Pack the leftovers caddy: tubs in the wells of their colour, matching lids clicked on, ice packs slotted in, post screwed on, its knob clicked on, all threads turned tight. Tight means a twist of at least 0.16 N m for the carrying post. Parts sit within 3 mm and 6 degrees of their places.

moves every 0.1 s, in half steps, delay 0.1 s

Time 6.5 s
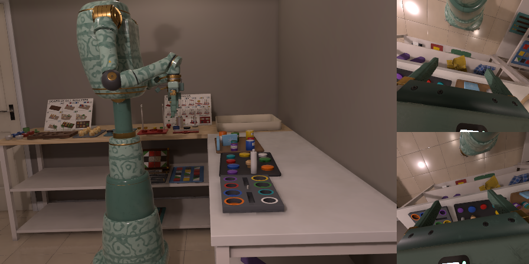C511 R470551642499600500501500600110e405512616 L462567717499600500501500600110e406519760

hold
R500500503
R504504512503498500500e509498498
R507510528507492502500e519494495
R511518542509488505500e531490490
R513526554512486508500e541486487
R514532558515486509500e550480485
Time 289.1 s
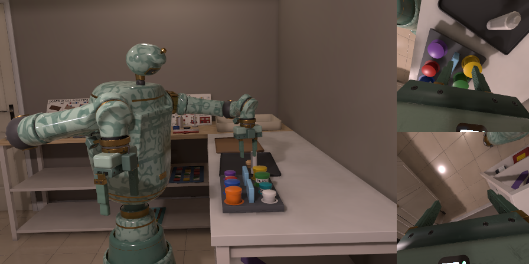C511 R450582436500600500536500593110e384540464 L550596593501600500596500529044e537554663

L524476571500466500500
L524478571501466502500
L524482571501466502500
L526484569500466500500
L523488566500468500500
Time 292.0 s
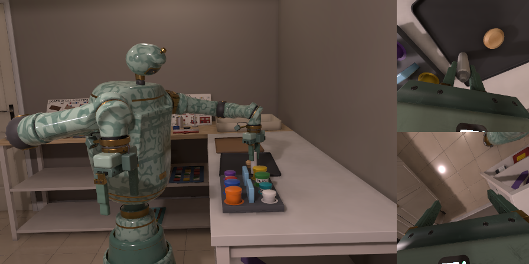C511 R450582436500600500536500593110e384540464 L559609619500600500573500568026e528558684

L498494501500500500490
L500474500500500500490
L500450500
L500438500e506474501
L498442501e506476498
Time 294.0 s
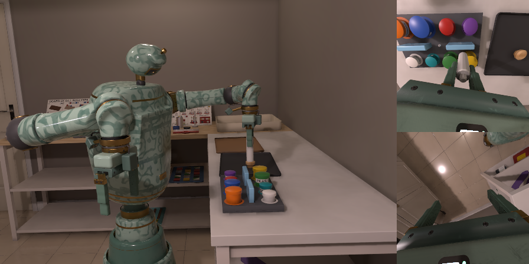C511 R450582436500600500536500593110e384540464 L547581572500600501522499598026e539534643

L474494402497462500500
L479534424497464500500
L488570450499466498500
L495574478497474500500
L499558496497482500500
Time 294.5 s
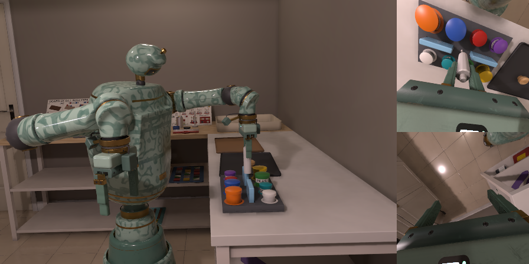C511 R450582436500600500536500593110e384540464 L543591554500600501490499600026e536537626

L498534501
L498514501
Le500510500
hold
hold
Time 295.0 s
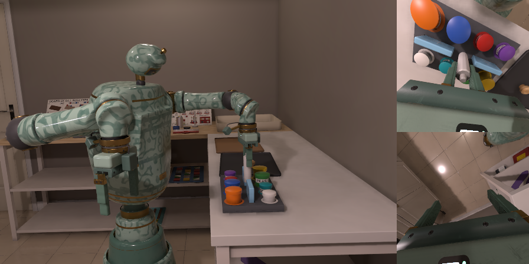C511 R450582436500600500536500593110e384540464 L543596554500600500487500599026e536540626

L500500503
hold
L501508502
L503518503500498500500
L500522503
L498520501
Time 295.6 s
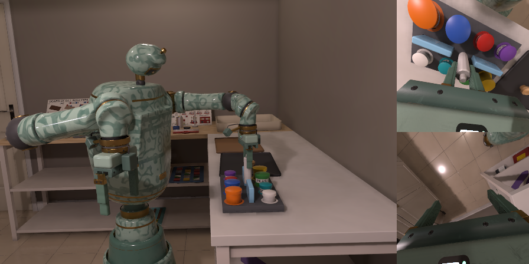C511 R450582436500600500536500593110e384540464 L543599555500600500486500599026e536542627

L498518501
L501518502
L501512502
hold
hold
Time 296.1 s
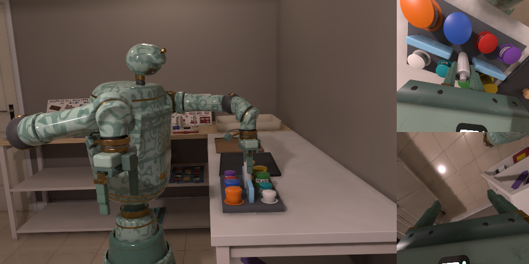C511 R449582436500600500536500593110e384540464 L543602555500600500486500599026e536544627

L500506500502544499500
L500506500502588499500
L500506500502606499500
L498506501502608499500
L498506501502606499500e495536497
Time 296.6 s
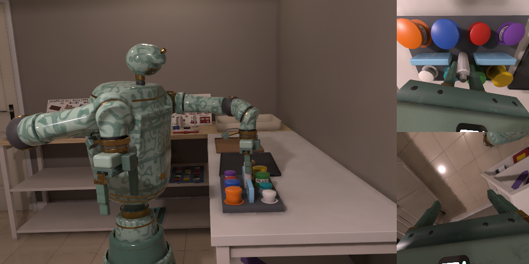C511 R450582436500600500536500593110e384540464 L543602554500600499545501589026e536549627

L498506501502606499500
L498506501502608499500
L498506501502608499500
L498506501502608499500
L500506503502606499500e492534494
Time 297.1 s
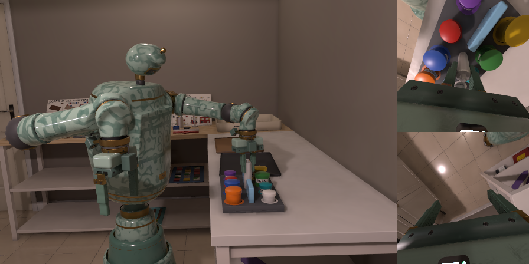C511 R450582436500600500536500593110e384540464 L543603554500600499599500511026e535557626

L500506503502606499500
L500506503502606499500
L500506503502608499500
L501506502503608497500e487532490
L501506502503608497500
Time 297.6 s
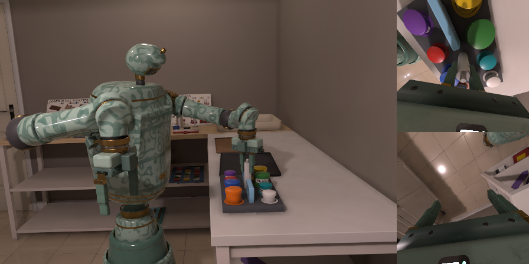C511 R449582436500600500536500593110e384540464 L542603555499600499563500423026e532564624

L501506502502606499500
L501506502502606499500
L503506500502608499500e493516495
L503506500502608499500e499506498
L503506500502606499500e500500500
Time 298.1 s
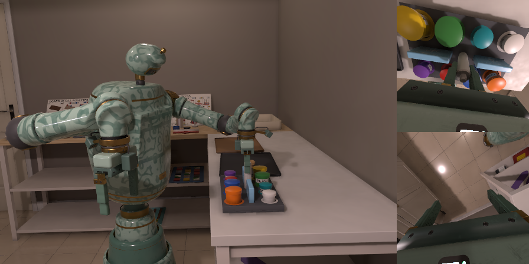C511 R449582436500600500536500593110e384540464 L542603555499600499470499405026e531568623

L503506500502606499500
L504506499502608499500e499502498
L503506497502608499500
L503506497500606497500e499502498
L503506497500608497500
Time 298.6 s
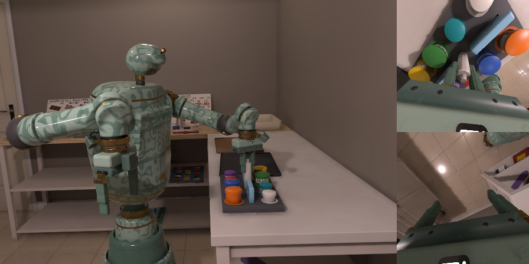C511 R449581436500600500536500593110e384540464 L543603556499600500404499472026e531568623

L503506497502600499500e497506497
L500506497500562497500
L500506497500524497500
hold
hold
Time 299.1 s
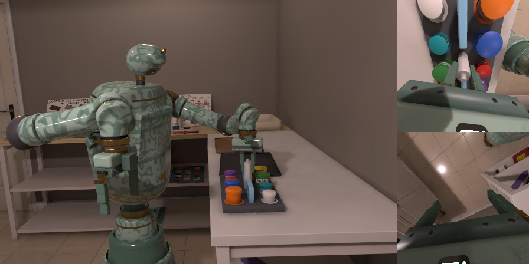C511 R450581436500600500536500593110e384540464 L543603556499600500404499530026e530569623

L500506497500500497512
hold
hold
hold
L498496501500492500500
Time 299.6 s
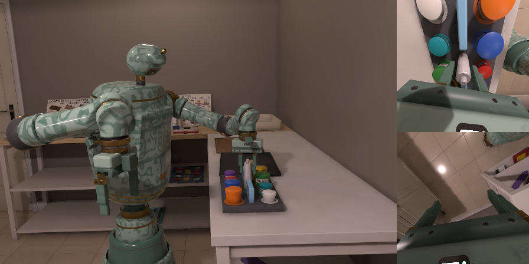C511 R450582436500600500536500593110e384540464 L543604555500600500404500530038e530570623

L498498501500456500500
L500500500500416500500
L500500500499396498500
L498498501499392498500
L498498501499394498500
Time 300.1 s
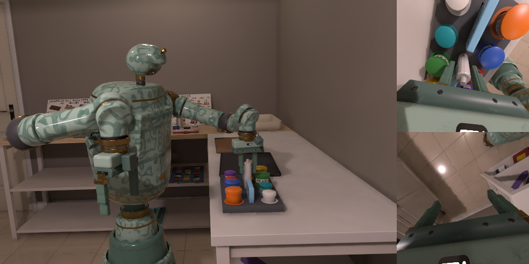C511 R450582436500600500536500593110e384540464 L543604555500600500405500468038e533563625

L498498501497394500500
L498500501498392501500e507480505
L500500500500392500500
L500498500500394500500
L500498500499394498500
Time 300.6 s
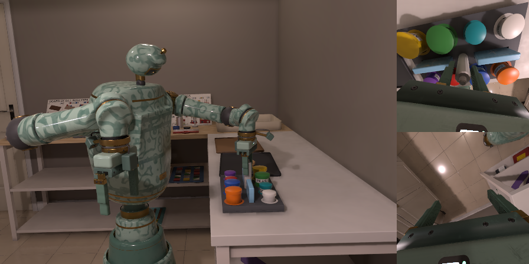C511 R450582436500600500536500593110e384540464 L543604555500600500477500403038e535556626

L500500500499394498500
L500500500499392498500
L500498500498392501500
L498498501498394501500
L501498502499394498500
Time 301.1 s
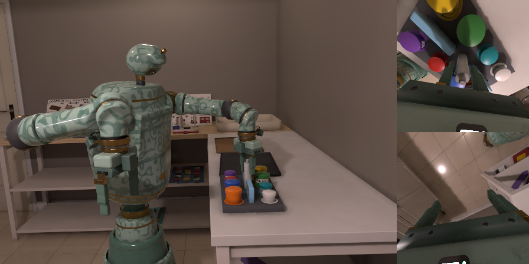C511 R450582436500600500536500593110e384540464 L543604554500600500570500429038e536549627

L501498502499394498500
L500498500500392500500
L500500500498394501500
L501500502499394498500
L500498503499394498500
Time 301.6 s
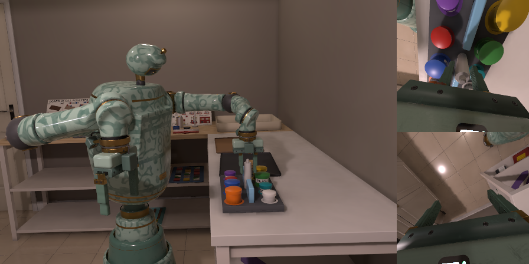C511 R450582436500600500536500593110e384540464 L543604554500600500598500521038e536541626

L498498501498394501500
L500498500498392501500
L501498502499392498500
L500498503499392498500
L500500503499394498500
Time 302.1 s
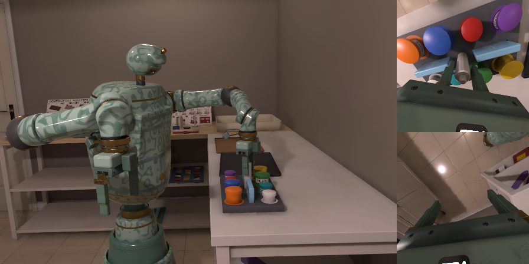C511 R450582436500600500536500593110e384540464 L543604555500600500534500594038e535533625

L500500503500402500500
L498498501498438501500
L500498500
L501498502500496500500
L498500501500500500462
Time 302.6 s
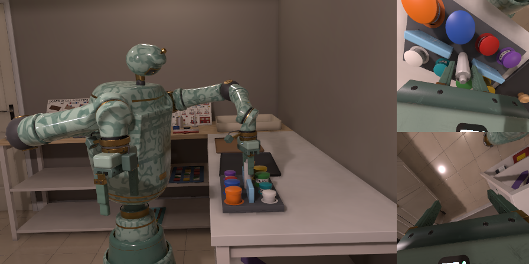C511 R450582436500600500536500593110e384540464 L543604555500600500478500597038e535529624

hold
hold
hold
L498500501500508500500
L498500501500546500500
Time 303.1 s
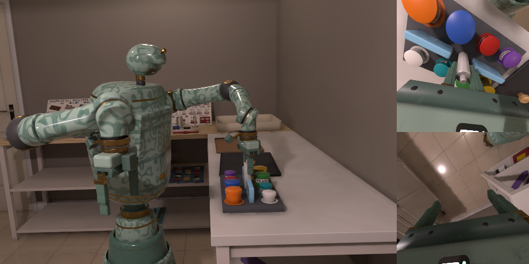C511 R450582436500600500536500593110e384540464 L543604555500600500478500598026e535529624

L498500501500586500500
L498500501501604502500
L498500501503608500500
L497500503503608500500
L497500503503608500500
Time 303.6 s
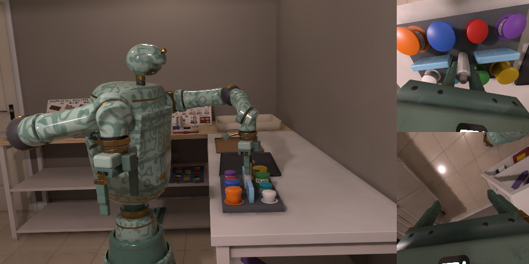C511 R450582436500600500536500593110e384540464 L543604554500600499556500583026e536537626

L498500504503608500500
L498500504503610500500
L499500506503610500500
L499500506504608499500
L499500506504608499500
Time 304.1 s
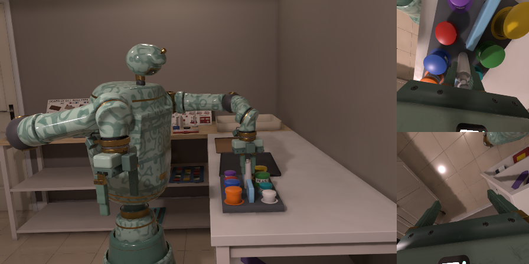C511 R450582436500600500536500593110e384540464 L543604554500600499600500496026e536545627

L502500506504608499500
L502500506504608499500
L502500506503608497500
L504500505503608497500
L504500505503610497500
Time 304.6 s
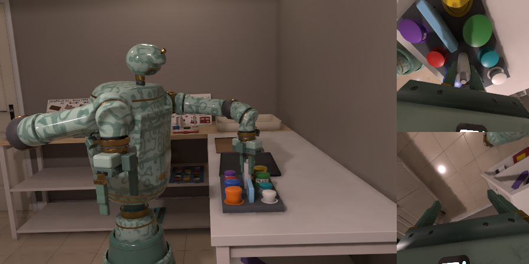C511 R450582436500600500536500593110e384540464 L542604554499600499551500414026e536553627

L505500503503610497500
L505498503503608497500
L506498501503608497500
L506498501500608497500
L506498501500608497500e488532492
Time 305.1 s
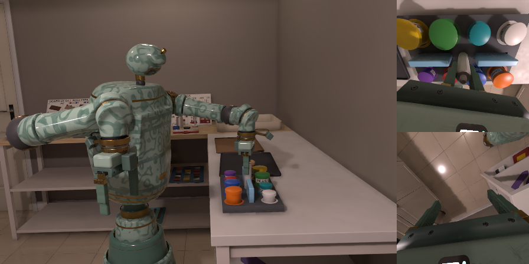C511 R450582436500600500536500593110e384540464 L542604555499600500454499411026e534560626

L504498499500608497500
L504498499500608497500
L503498497500608497500
L502498496500610497500
L502498496500602497500
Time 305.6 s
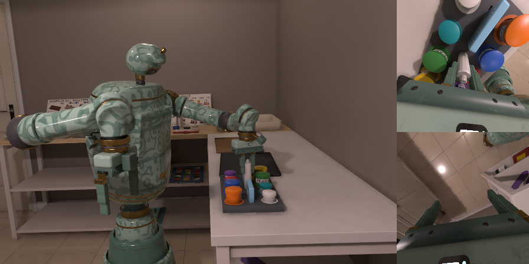C511 R450582436500600500536500593110e384540464 L543604556499600500400499491026e531567624

L502498496500564497500
L499498496500524497500
L499498496
hold
L499498496500500497512
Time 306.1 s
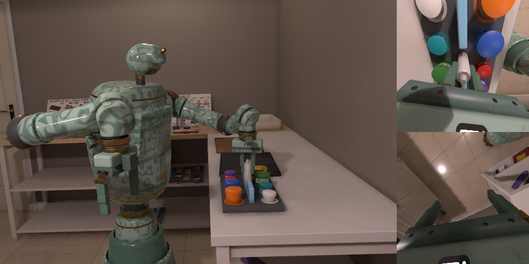C511 R450582436500600500536500593110e384540464 L543604556499600500404499529026e530568624

hold
hold
hold
L501498502500492500500
L500500503500456500500e504496502
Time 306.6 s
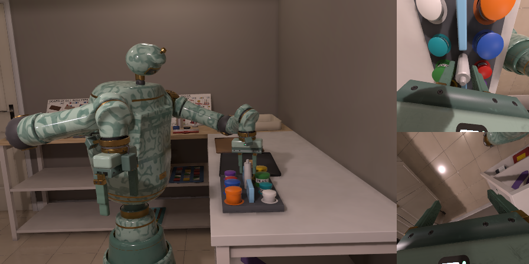C511 R450582436500600500536500593110e384540464 L543604555500600500404500529038e530568623

L498500501499416498500
L498498501499396498500
L500496500497394500500
L498500501497392500500
L498500501500394500500
